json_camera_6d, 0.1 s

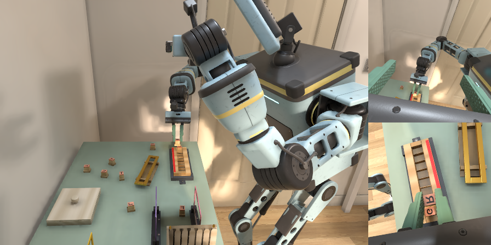R -28 73 1156, -1 99 -15, -100 -2 -7, 19. L 20 -200 720, -9 -22 97, 100 -2 9, 110. Base. Camera 651, 4 -91 -42
{"right": {"position": [-0.028, 0.073, 1.156], "rotation": [0.068, -0.145, -0.987, -0.998, -0.017, -0.066], "gripper": 0.019}, "left": {"position": [0.020, -0.200, 0.720], "rotation": [0.001, -0.976, -0.216, 0.996, -0.019, 0.092], "gripper": 0.110}, "base": [0.000, 0.000, 0.000]}

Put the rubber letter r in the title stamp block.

{"right": {"position": [-0.019, 0.087, 1.164], "rotation": [0.089, -0.144, -0.985, -0.996, -0.006, -0.089], "gripper": 0.009}, "left": {"position": [0.019, -0.200, 0.719], "rotation": [0.001, -0.976, -0.216, 0.996, -0.019, 0.092], "gripper": 0.110}, "base": [0.000, 0.000, 0.000]}
